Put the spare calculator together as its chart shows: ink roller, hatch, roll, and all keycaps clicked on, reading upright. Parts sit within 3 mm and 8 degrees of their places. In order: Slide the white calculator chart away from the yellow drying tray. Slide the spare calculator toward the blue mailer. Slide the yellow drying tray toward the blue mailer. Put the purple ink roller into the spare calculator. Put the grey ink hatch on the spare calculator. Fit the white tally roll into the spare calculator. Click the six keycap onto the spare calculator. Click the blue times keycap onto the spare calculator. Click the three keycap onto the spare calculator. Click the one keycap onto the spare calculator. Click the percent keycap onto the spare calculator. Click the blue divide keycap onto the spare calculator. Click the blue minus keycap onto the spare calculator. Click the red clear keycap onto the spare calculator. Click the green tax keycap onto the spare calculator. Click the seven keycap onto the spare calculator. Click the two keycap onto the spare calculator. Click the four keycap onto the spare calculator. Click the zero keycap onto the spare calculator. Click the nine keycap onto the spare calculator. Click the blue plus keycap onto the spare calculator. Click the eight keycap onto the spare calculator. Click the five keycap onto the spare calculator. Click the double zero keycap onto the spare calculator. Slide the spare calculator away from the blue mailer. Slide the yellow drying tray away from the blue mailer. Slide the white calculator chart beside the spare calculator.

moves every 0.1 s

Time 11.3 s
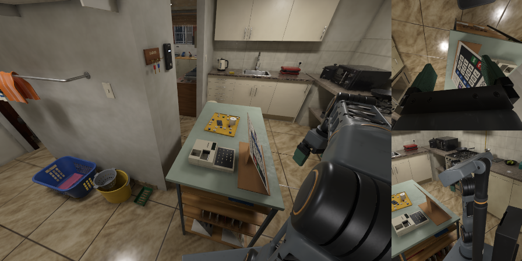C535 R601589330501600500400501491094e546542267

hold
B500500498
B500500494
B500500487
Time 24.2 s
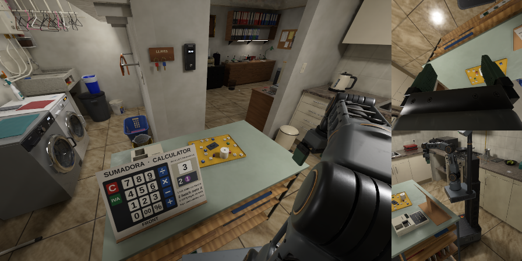C535 R601589331501600500400501491094e546542267

B521502557
B519502552
B518502548
B516502543
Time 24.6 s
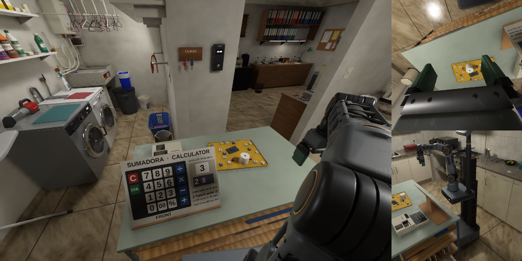C535 R601589331501600500400501491094e546542267

R500500500 B514501538
R501500499 B512501532
B510501529
B508501524
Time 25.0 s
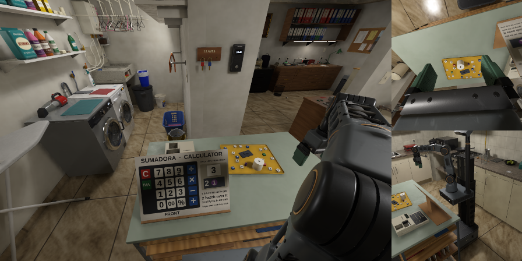C535 R601589331501600500400501491094e546542267

B506501519
B504501514
B502501508
hold
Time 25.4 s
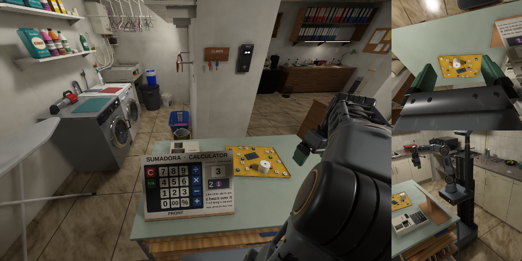C535 R601589331501600500400501491094e546542267

hold
R487501502500496500460 B500500500
R472501505500492500460
R454502509500487500460
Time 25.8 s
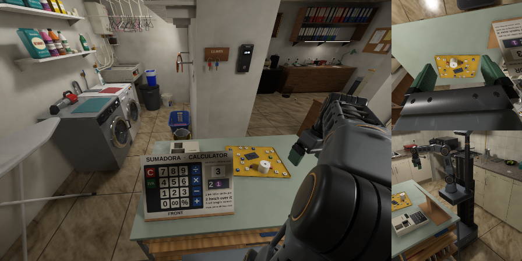C535 R595589332501600500401501486094e544542265

R441502511500483500500
R433503512500481501500
R431503512500480501460
R430504512500479501465
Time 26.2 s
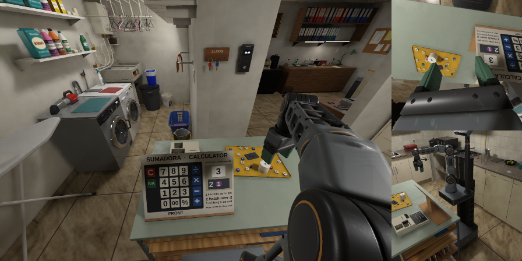C535 R568590337501600500408501460066e539542257

R430504512500480501500
R430504513500480501500
R430504513500480501500
R430504513500479501500
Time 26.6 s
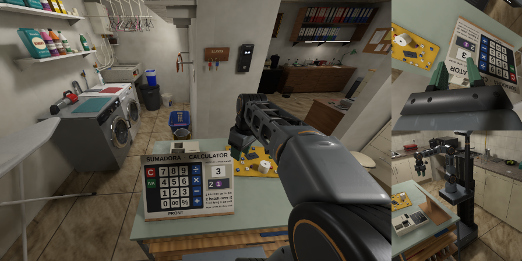C535 R538592342501600500424501434040e540542257

R430504513500479501500
R430505513500480501500
R430505513500480501500
R430505513500480501500
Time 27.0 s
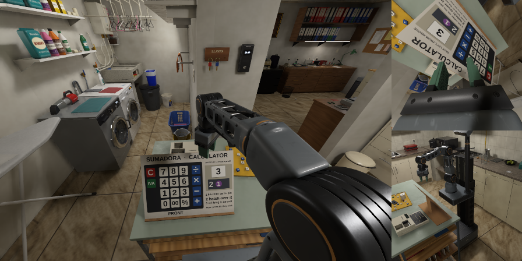C535 R509594347501600501448501415040e537542268

R429505513499480501500
R429506513499479501500
R430506513500479501500
R430506513500480501500
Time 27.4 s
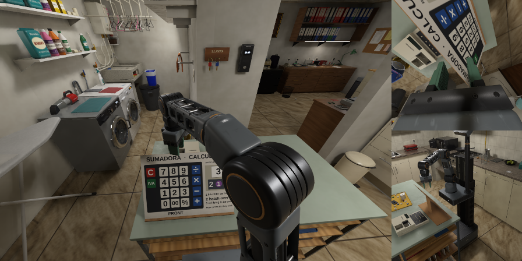C535 R479596352501600500476500403040e525546282

R431507513500480501500
R437508512500482501500
R447508510500485501500
R463507508500489501500
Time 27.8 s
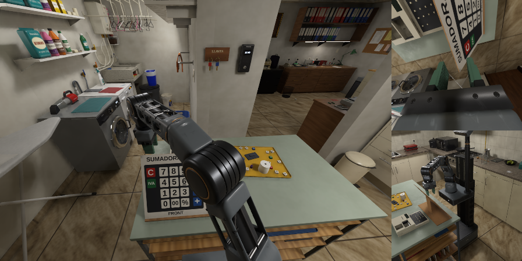C535 R452598357501600500501500400040e509557295

R478506505500493501500
R491503503
hold
R500500501
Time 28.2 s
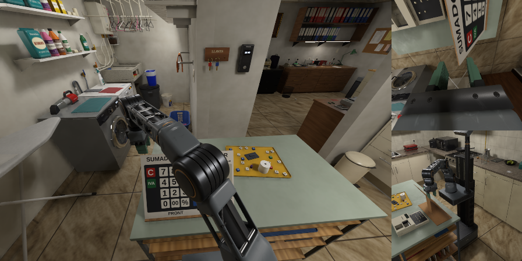C535 R446600358500600500508500400040e504562298

R500500500
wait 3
R502502498
R504505496
R503509497500500499500
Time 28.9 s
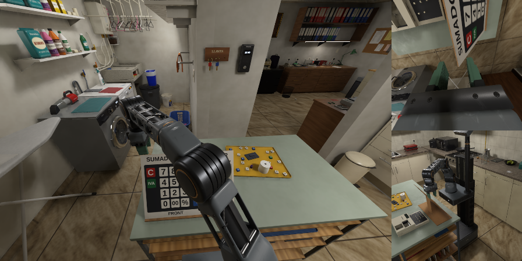C535 R447601357500600500508500400040e505560297

R501512499
R500517500
R500518500
R500518500
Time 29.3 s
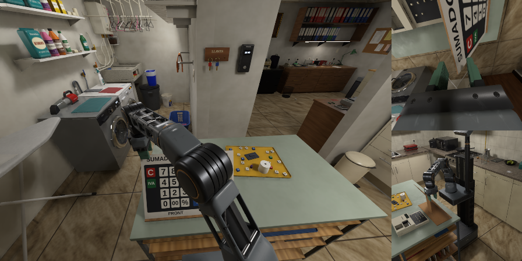C535 R447607357501600500508500400040e505560297

R500516500
R500510500
hold
hold
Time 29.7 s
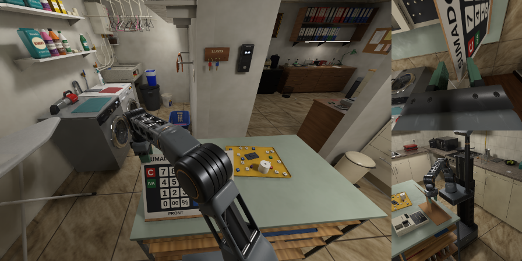C535 R447612357501600500508500400040e505560297

hold
R501499500500500500460
hold
R500500500
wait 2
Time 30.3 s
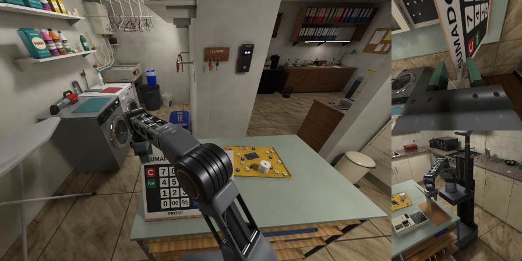C535 R447612357501600500508500400040e505560297

hold
hold
hold
hold
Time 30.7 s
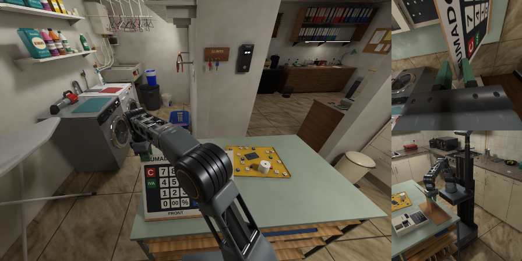C535 R447612357501600500508500400020e505560297

hold
hold
hold
R504500499
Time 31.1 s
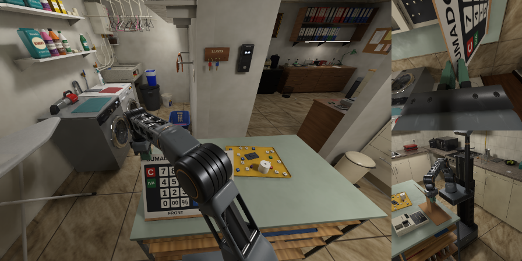C535 R447612357501600499508499400011e505560297

R509500498
R518500495
R528500493
R536500492
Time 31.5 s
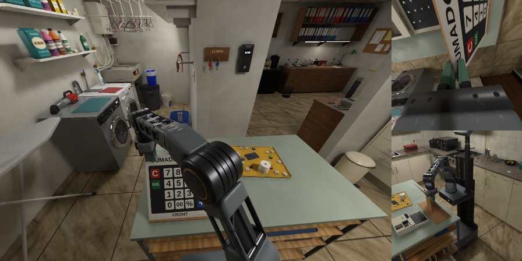C535 R455612355501600498507498400011e511555293

R540500492
R541500494
R542500496502500500500
R542500498
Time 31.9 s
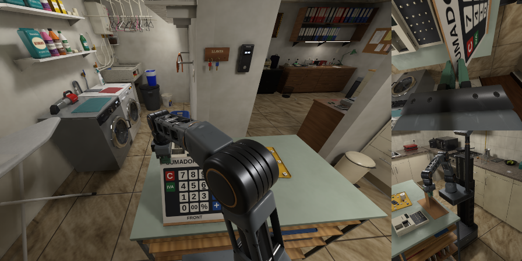C535 R472612352500600499507499400011e521548286

R542500500
R542500502
R542500503
R542500504
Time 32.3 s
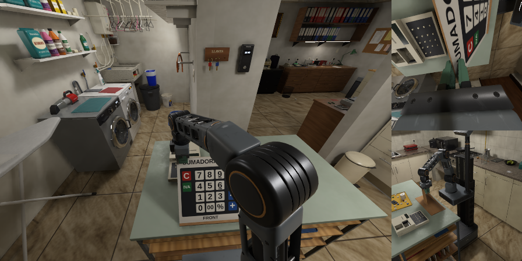C535 R490612352500600499507499400011e529545281

R542499504
R542500504
R542500504
R542500504
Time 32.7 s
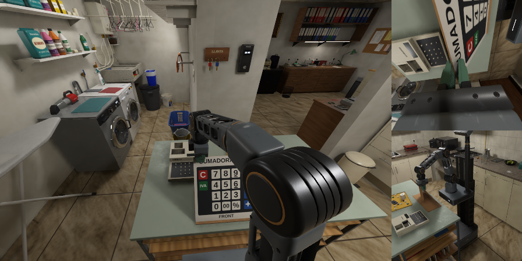C535 R508612354500600499507499400011e535544277

R542500504
R541500504
R541500504
R542500504
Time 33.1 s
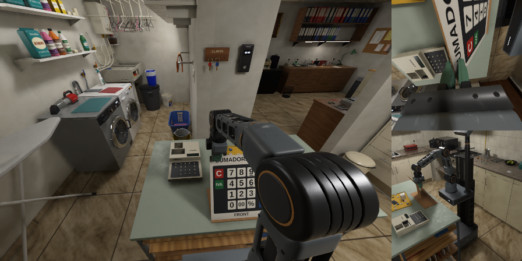C535 R526612355501600499507499400010e538543275

R542500505
R542501505
R542501504501500500500
R542501504
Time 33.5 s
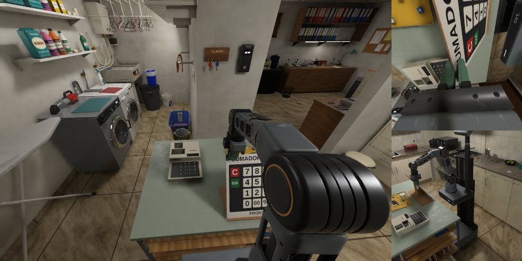C535 R544612357501600499507499400010e541543276

R542500504
R542500504
R542500504
R542501504
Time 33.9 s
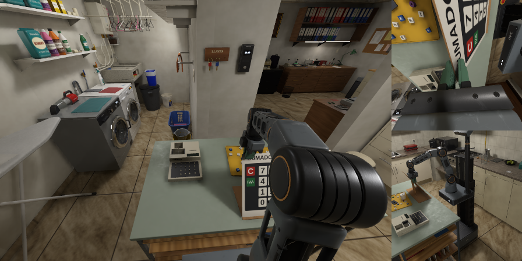C535 R562612359501600498507498400010e545544279

R542501504
R542501504
R542501505
R542501505
